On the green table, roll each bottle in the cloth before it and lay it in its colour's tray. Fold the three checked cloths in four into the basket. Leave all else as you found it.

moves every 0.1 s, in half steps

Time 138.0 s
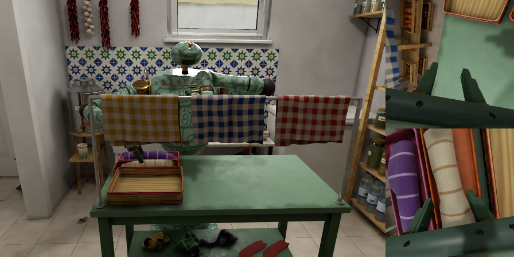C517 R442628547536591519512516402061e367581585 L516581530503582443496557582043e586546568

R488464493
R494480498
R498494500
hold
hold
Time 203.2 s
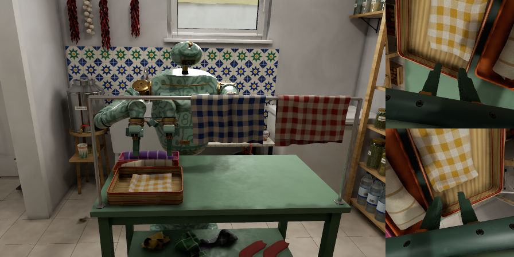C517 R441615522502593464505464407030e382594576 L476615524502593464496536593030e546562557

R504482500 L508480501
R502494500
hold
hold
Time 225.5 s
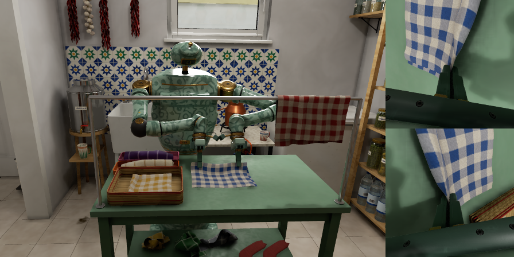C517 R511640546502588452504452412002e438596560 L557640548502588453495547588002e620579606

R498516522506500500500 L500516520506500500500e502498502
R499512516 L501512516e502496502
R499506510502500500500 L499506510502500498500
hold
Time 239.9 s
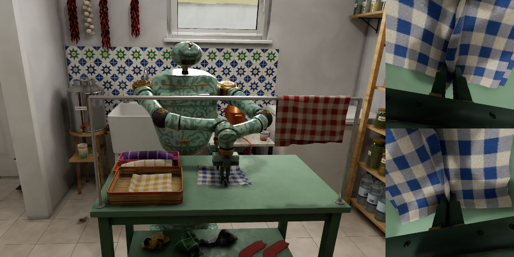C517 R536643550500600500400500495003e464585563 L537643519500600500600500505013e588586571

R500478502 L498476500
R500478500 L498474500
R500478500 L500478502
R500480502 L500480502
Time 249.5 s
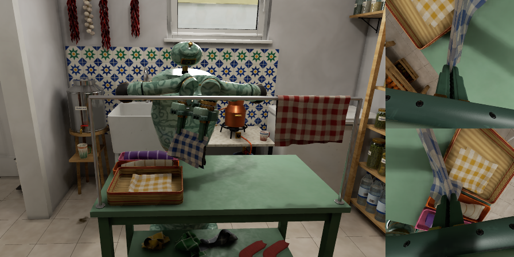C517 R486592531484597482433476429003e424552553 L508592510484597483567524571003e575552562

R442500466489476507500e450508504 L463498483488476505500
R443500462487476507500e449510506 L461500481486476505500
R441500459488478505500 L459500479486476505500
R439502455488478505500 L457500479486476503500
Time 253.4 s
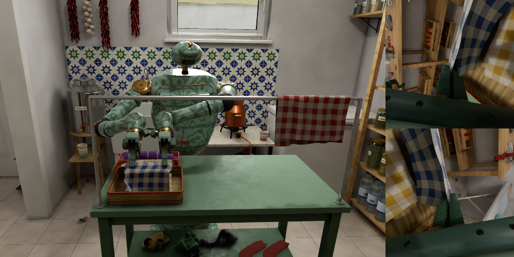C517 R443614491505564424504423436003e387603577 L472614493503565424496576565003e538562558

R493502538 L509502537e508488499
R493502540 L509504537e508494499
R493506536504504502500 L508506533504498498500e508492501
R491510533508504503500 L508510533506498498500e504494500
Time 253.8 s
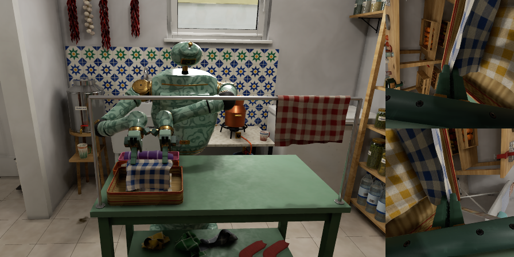C517 R442615500505566425504425434003e384604581 L472615501502566425496575566003e539560558

R492512531508502501500 L508514533508498497500e504498500
R492516531510502501500 L508518531510498497500e504504498
R492520529510504501500 L508520529510498497500
R492520527510504501500 L508520527510498497500
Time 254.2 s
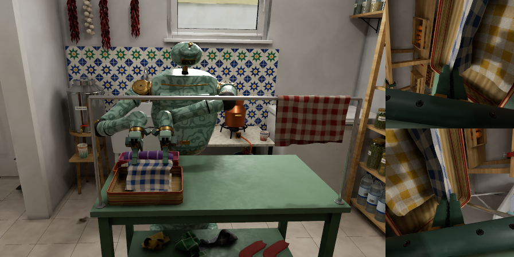C517 R442619506505571430504429429003e382604583 L472619508502571430496570571003e540560558

R492520525514502503500 L508522525514498499500
R492524525518502503500 L508524525518498499500
R494526524520504502500 L508526523520498498500
R494526522520504502500 L508528521520498498500
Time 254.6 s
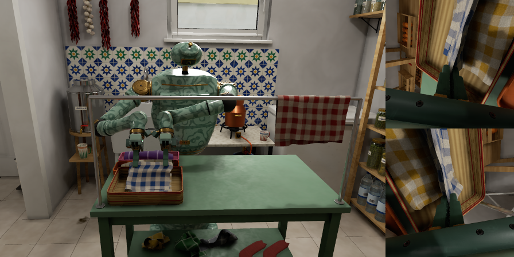C517 R442624512504579439504439421003e382604584 L471624514502580440496560580003e540562558

R493526519520502502500 L509528519520498498500
R493528517522502502500 L509528517520498498500
R493530514522502504500 L509530515520498498500
R493530512520502504500 L509530513520500498500
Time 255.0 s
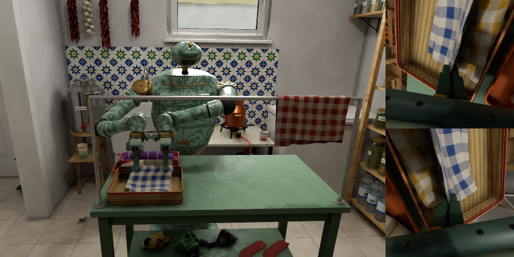C517 R441631515504588452506452412003e382604582 L471630517501588452495548588003e540566558

R493528512520504504500 L507530511520500498500
R493528512520504502500 L509530509520498498500
R493524510520502502500 L509526509520498500500
R493520508520502504500 L509520509520500500500
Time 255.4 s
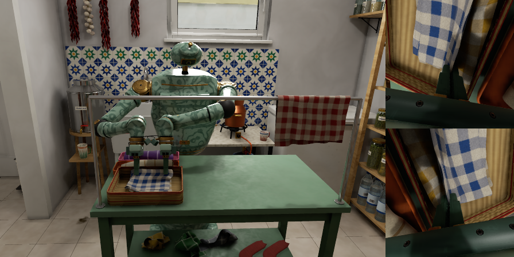C517 R441636518503593464505464407003e384604581 L471636519500593464495536593003e539570558

L510512505512500497500
hold
hold
R494500500 L510500499
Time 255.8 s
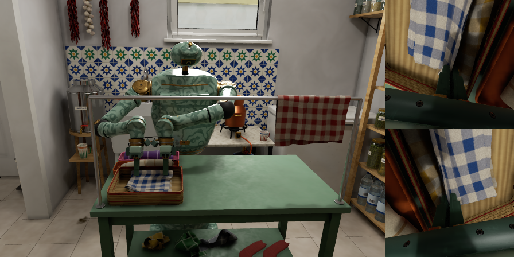C517 R441637518503595469506469405003e385603580 L471637520500595469495531595003e539571558

R494500500502502502510 L510500499500500496510
R494500500502502502506 L510500499502500496506
R500500502502502500512 L504500502502500498505
L502500502502500498500
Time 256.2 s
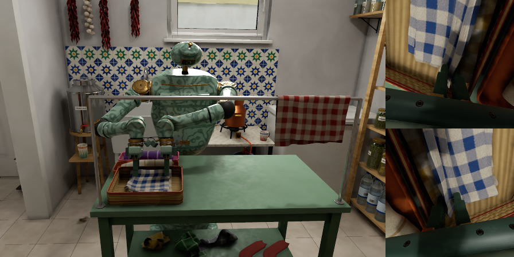C517 R440637518502595470505470405017e385603580 L472637520501595470495530595018e539571558

R502496502502500500500 L500498502
R500490504 L500490504502500500500
R500484506 L499482508
R501474510 L501474512
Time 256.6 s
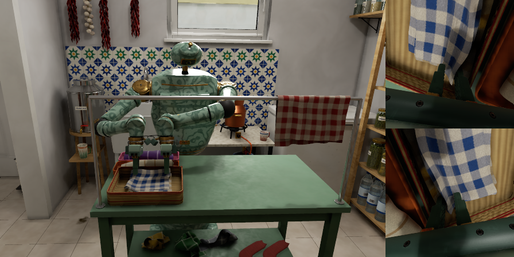C517 R440635519502596471505471405017e384602579 L472635520502596471495529596018e539570558

R501466514 L501466512
R499462512 L499462512
R501460510500502500504 L499460510500500500504
R504456506496502500500 L506456506496500500500
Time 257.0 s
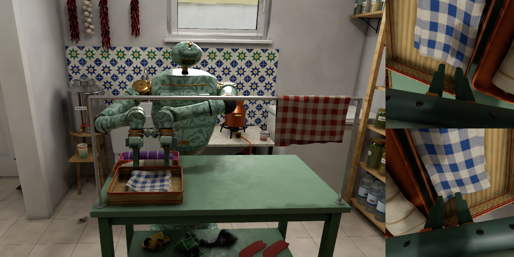C517 R440626521501595470505470405021e382597577 L472626523501596470495530595022e541564558

R506450502492500499505 L512450505492500499508
R508446503490500499500 L518446503490500499500
R510444503490500499504e501478488 L522444504490500499504
R510452501490500499500 L520452502490500499500
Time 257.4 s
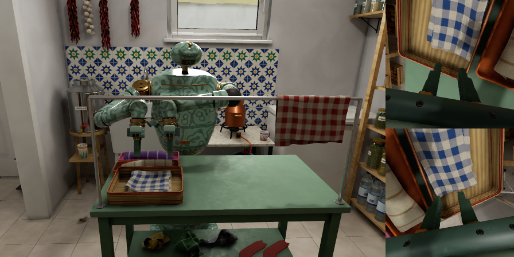C517 R442616522502593464504464407030e381592575 L476616524502593464496536593030e546556558

R508462499490500499500 L516462501490500499500
R504480500 L508478501
hold
R500498500 L502500500
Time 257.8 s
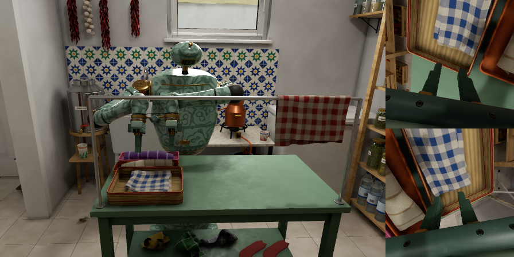C517 R443611522502592460504460409030e382589574 L478611524502592460496540592030e548552558

hold
R502496500498500500503 L504496500498500500503
R514482497492500499500 L516480497492500499500
R529464494488500499500 L531464494488500499503
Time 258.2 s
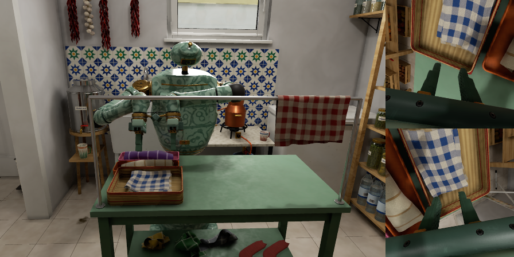C517 R444609521502590457504457410033e382589573 L479609523502590457496543590033e550551558

R541450491486498501500 L545450491486500499500
R545442489484500499504 L553442490484500499500
R549436488484500499500 L557438490486500499500
R553430488484500499500 L559432490486500499505
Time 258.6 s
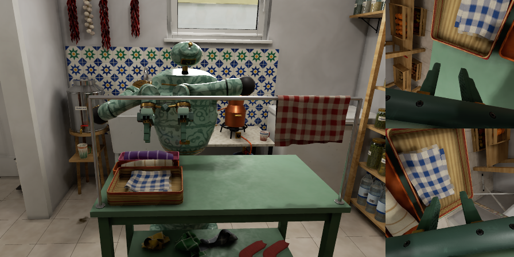C517 R454597519503585447504447415037e389582566 L490597521502585448496552585035e561543560

R555428486486500499500e549458464 L563430489484500499500
R557428486486500499505 L565428487484500499500
R557430488484500499500 L565428489486498499500
R555432488484500499500 L563432491486498499504
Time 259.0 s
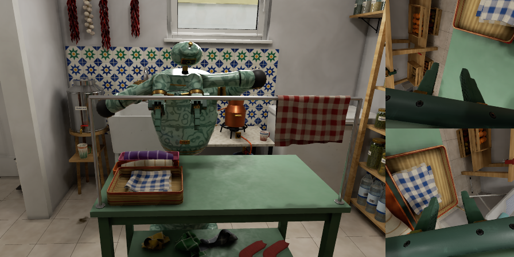C517 R466581516503579438504438422042e400571558 L505581518503578438496562578040e574536566

R551436488484500499500 L559436490486500499500
R549440490484500499500 L555442490486500499500
R547444492486498499500 L553448490486500499500
R547448492486498499503e539456491 L553450492486500499500
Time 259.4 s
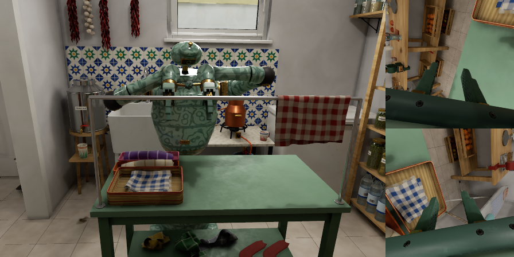C517 R477568514503571430504430429042e410562554 L517568516503571430496570571044e586533573

R547450492486500499500e541458493 L553450492488500499500
R549450492488500499500e547468493 L553450492488498499500
R549450492488500499500e546476495 L551452494488498499500
R547452493488500499500e546478497 L551454494488500497500
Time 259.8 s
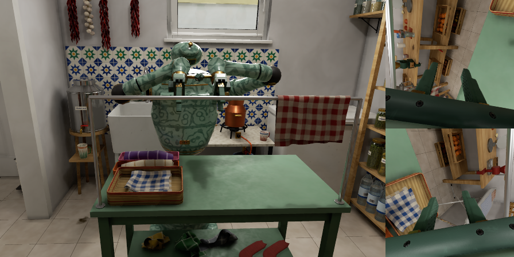C517 R488557511504564424503423436045e420553553 L529557514504564423496577564044e595533579

R545454493486500499500e544480499 L549454494488500499500
R543458493486500499500e544488499 L545458493488500499500
R538462495488498499500 L541462493488500499500
R532466496488498499500 L537466495488500499500
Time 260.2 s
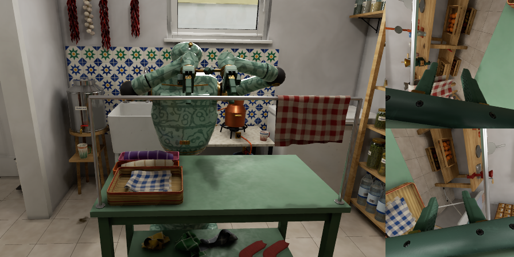C517 R498547510504556417503417444045e430550553 L540547512504556417497583556044e602535584

R526470496486500499500 L530472496488500499500
R520478498488500499500 L522478498488500499500
R510488499492500499500 L510488499
L502496500
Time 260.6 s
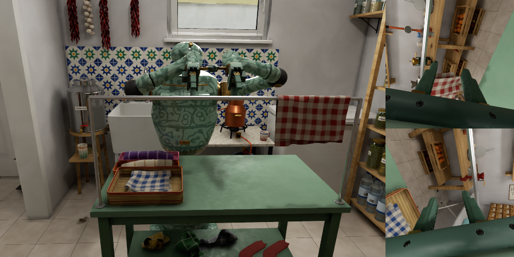C517 R502543509504550414503413450045e434549553 L545543511504551414498586551044e606536587

hold
R500498502
hold
hold
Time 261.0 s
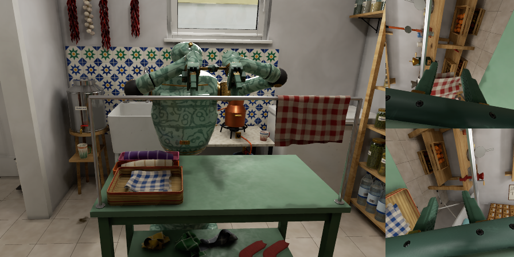C517 R502543509504550413503413450045e434549553 L545543511504551414498586551044e606536587

B500502500
B500508500
B500516500
B500525500
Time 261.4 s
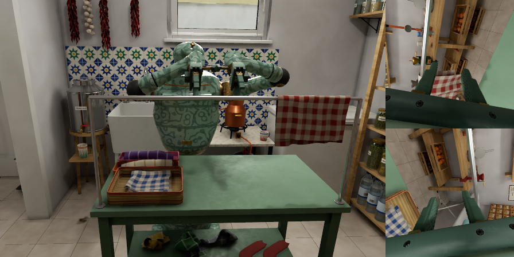C517 R506543509504550414502413450045e438549553 L549543512505551414498586551044e609536587

B500533500
B500539500
B499544501
L500498500498500500500 B499549501
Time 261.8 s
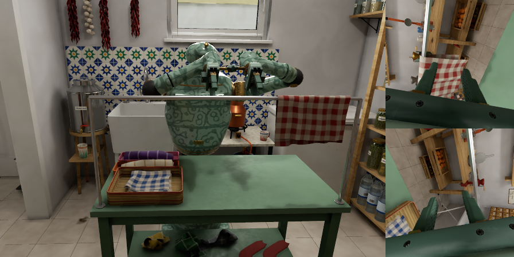C517 R525543510505550414502413450045e455549554 L567543513505551414498586551044e626536589

L502498502 B500552500
B500553500
B500552501
B500550501
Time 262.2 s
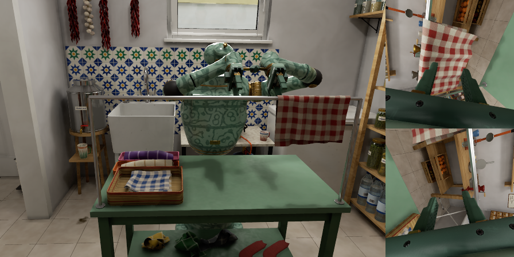C517 R549543511505550414503413450045e478549555 L591543514505550414498587550044e649536590

L498498502 B500548500
B499544500
B499538500
B500532500
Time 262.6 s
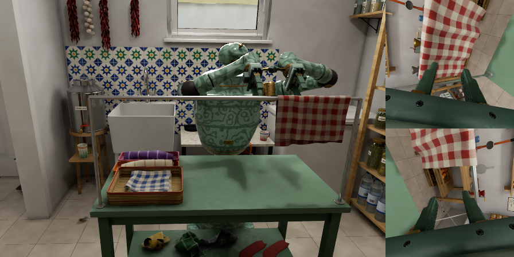C517 R568543513504550413503413450045e498549556 L610543515505550413498587550044e669536591

B500524500
B500515500
B500507500
hold
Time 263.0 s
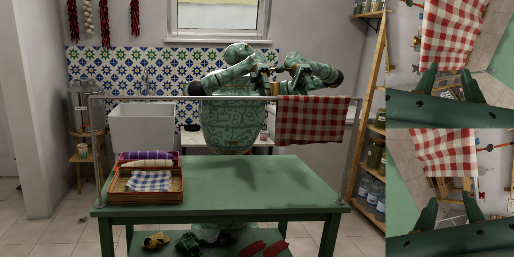C517 R573543513504550414503413450045e505549557 L616543515505550414498587550044e676536591

hold
hold
hold
hold
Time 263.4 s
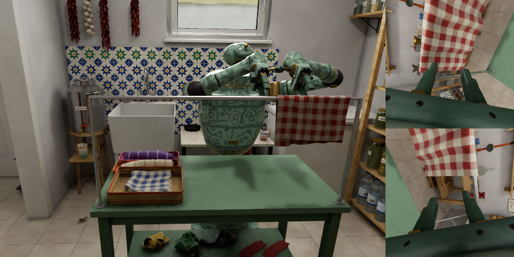C517 R573543513505550414503413450045e505549557 L616543515505550414498587550044e676536591

hold
R503496490498500500500 L505496490498500500500
R510494479496500500500 L512494479496500500500
R516492471496500500500 L514492471496500500500
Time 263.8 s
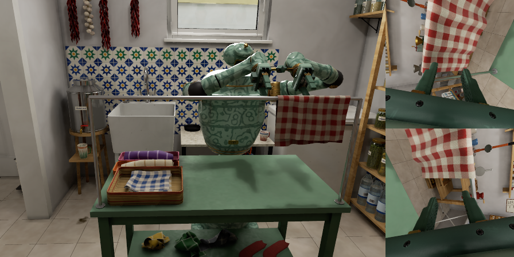C517 R575543509505549413503413452045e507549557 L617543512505549413498587548044e676537591

R517490467496500500500 L517490465496500500500
R517490463494500500500 L517488463494500500500
R517490461494500500500 L519488461494500500500
R519488459494500500500 L521490459494500500500
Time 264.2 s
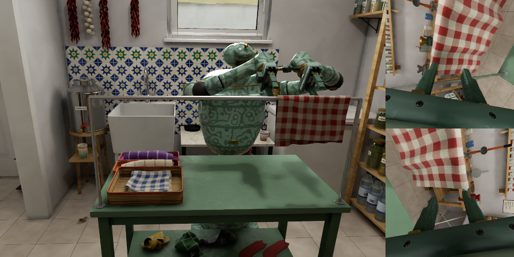C517 R579540501504546411502411454045e511549557 L621540503505546411498589545044e676540589

R519488461494500500500 L521488459
R519488465494498500500 L517488463496500502500
R514488469494498500500 L514490469494500502500
R512490475494500500500 L512492475494500500500
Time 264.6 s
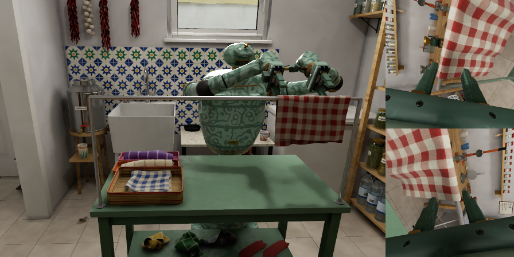C517 R582538493505542409502409458045e516548558 L625538495505542410498591542044e675542587

R509492481 L509494483494500500500
R505496490 L505494492
R502498500498500500500
hold
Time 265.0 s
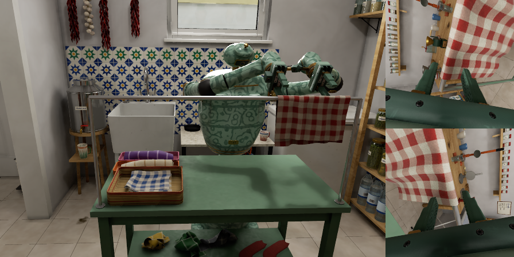C517 R584538491504541409502409459045e518547559 L626537493505541409498591541044e675542587

R498498502
R498500500 L500500500
R501502492 L501502492
R501506484 L501506484
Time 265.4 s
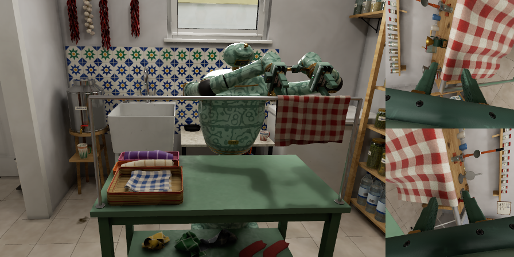C517 R584538489504541409502409459045e518547559 L626538492505540409498591540044e674543586

R502508478 L502510478
R500510474 L500510474
R500512472 L500510472
R500512472 L500510472
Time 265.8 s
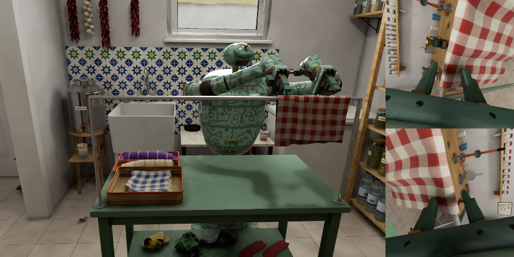C517 R584541483504541409502409459045e520547559 L626540485505541409498591541044e672544584

R500510474 L502510472
R500508478 L502508476
R501506484 L501506484
R501504490 L501502490
